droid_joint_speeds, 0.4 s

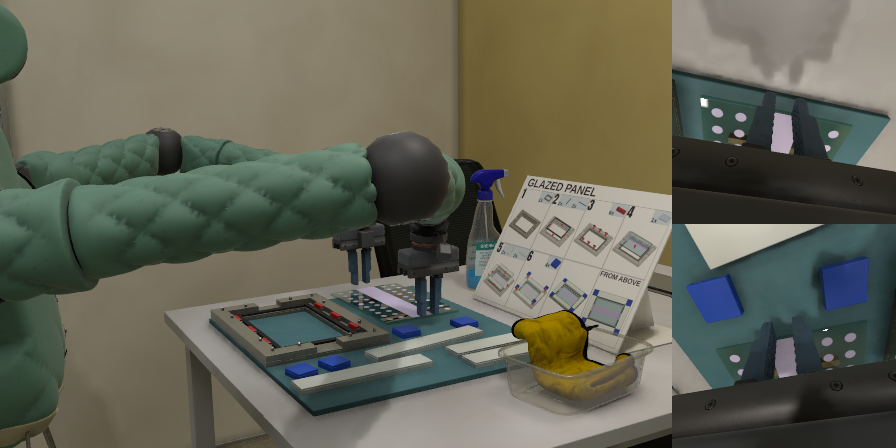R joints 99 16 -106 84 -79 75 -33, 842 76 45, 0 3 -100, -99 -14 0, 18. L joints 100 55 -106 99 95 -79 -40, 805 355 45, 1 -3 -100, 99 13 0, 18. Torso joints 490. Camera 233 -1225 476, 31 94 -18, 95 -32 -3

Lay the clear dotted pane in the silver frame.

[-0.05, 0.00, 0.01, -0.01, -0.01, -0.06, 0.00, 0.84, -0.06, -0.01, 0.02, -0.01, 0.01, 0.07, -0.01, 0.84, 0.001]
